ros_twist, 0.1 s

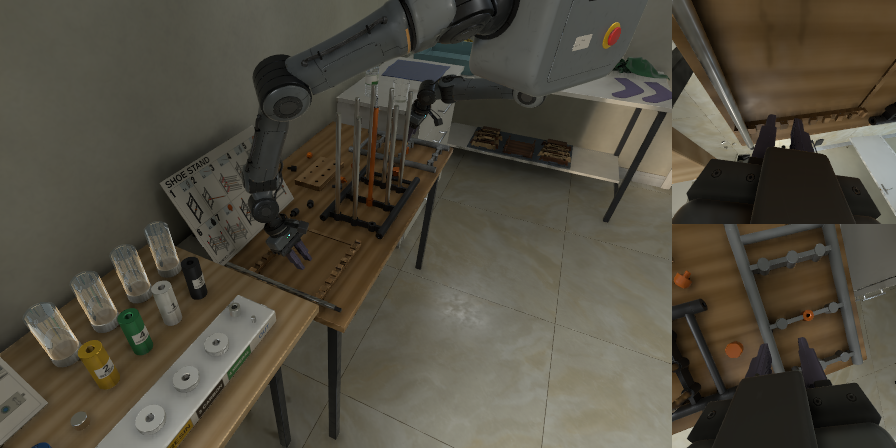R 597 -217 138, 36 -5 -93, 38 -90 19, 40. L 236 477 72, -25 -36 -90, 36 -90 26, 24. Base. Camera -514 846 862, 66 -42 -62, -54 -84 0

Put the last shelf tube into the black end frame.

right_twist: {linear: {x: 0.000, y: 0.000, z: 0.000}, angular: {x: 0.00, y: 0.00, z: 0.00}}
right_gripper: {position: 0.040}
left_twist: {linear: {x: -0.061, y: 0.164, z: -0.009}, angular: {x: 0.46, y: 0.66, z: 0.37}}
left_gripper: {position: 0.024}
cmd_vel: {linear: {x: 0.000, y: 0.000}, angular: {z: 0.00}}
